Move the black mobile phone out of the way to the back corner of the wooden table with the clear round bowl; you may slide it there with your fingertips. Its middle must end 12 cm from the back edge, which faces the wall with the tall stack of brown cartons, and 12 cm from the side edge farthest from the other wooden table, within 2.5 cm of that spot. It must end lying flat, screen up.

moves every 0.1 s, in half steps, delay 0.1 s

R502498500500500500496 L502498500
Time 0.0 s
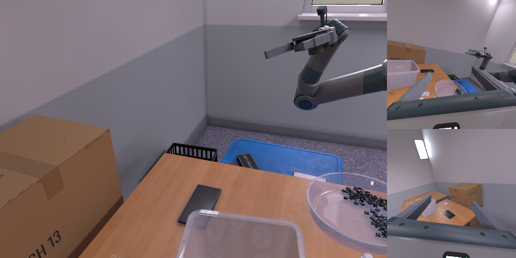C528 R562555473419507442447535578128e619624551 L612564328443507582573460555128e701623296

R491508487502500498500
R474524466504500496495
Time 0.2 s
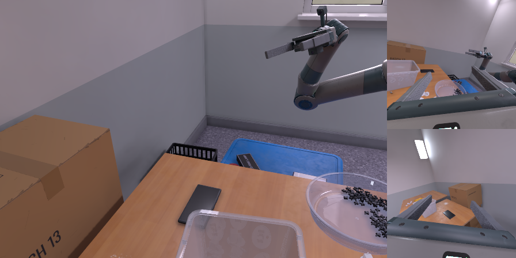C528 R562555472419507442447535578124e619624551 L612564328443507582573459555128e701623296

R452542439509500493500e473506458
R435556420511500491494e464510440
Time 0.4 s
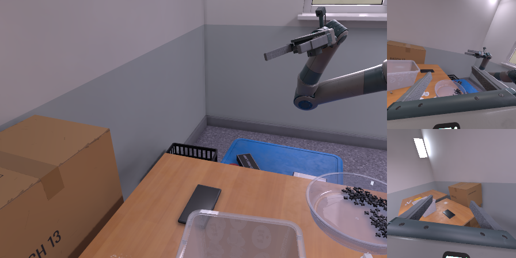C528 R559558468419510442448534578119e617624549 L612564328443507582573459555128e701623296

R426564407515500489500e457512427
R424570405515500489493e457512421
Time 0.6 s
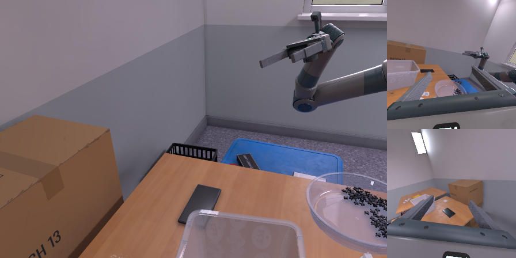C528 R552563461420514442449533579113e614625543 L612564328443507582573459555128e701623296

R422572403515500489500e459510419
R422572403517498487494e460510413
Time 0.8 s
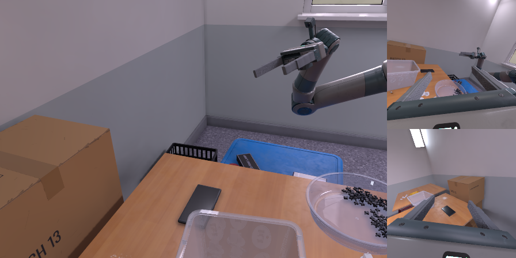C528 R546569453420520443450531581106e610626537 L612564328443507582573459555128e701623296

R422572403517498487500
R422572405517500487492
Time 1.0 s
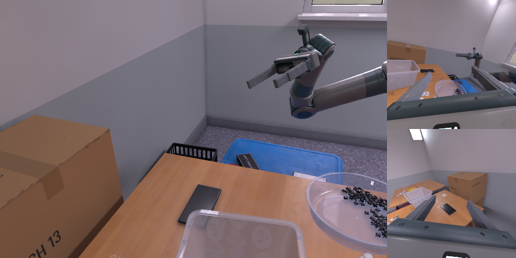C528 R539575445421525444451529582100e607626530 L612564328443507582573459555128e701623296

R422574405517500485500
R422576407519500485492e468494412
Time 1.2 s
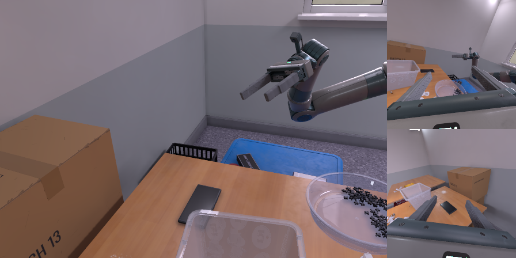C528 R533581437422531445452527583092e604626523 L612564328443507582573459555128e701623296

R424578407519500485500e468492408
R424578409519500483491e470488406
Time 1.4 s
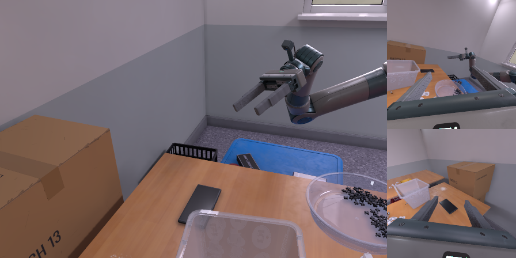C528 R526588429424538447453524585084e601625516 L612564328443507582573459555128e701623296

R424580409521500483500e470482406
R424580413521500481489e470474402
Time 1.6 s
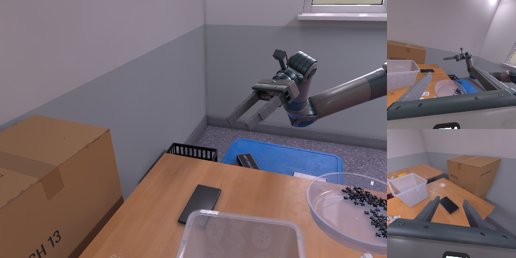C528 R520594422426544449454522586075e599624509 L612564328443507582573459555128e701623296

R424584413523498481500e470466400
R425584415525500480486e473458396
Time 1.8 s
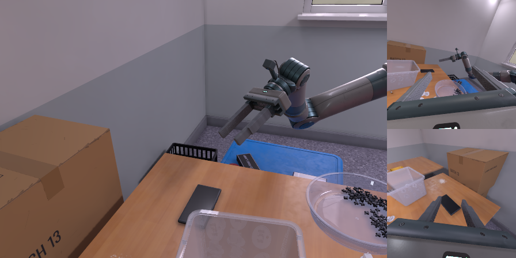C528 R513601415429551452455519587064e596622501 L612564328443507582573459555128e701623296

R425588419530500478500e473446390
R427592423532500474488e474434380
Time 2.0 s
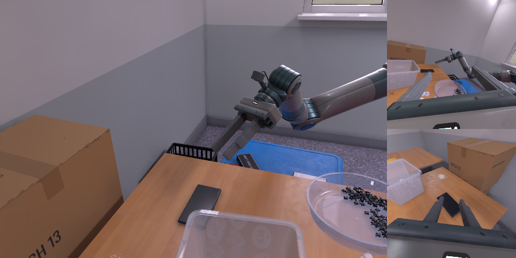C528 R507608408432559456456514588050e594618492 L612564328443507582573459555128e701623296

R434590434534500472500e478424378
R445584446534500472492e484418381
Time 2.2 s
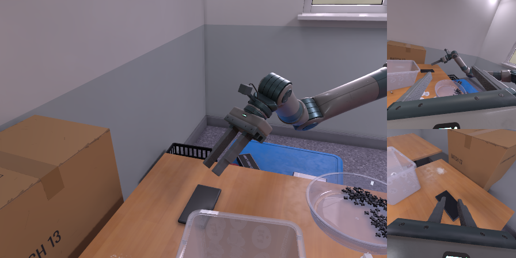C528 R501616401437568462456509589038e592612483 L612564328443507582573459555128e701623296

R460570465530500476500e489422395
R473554480525500480500
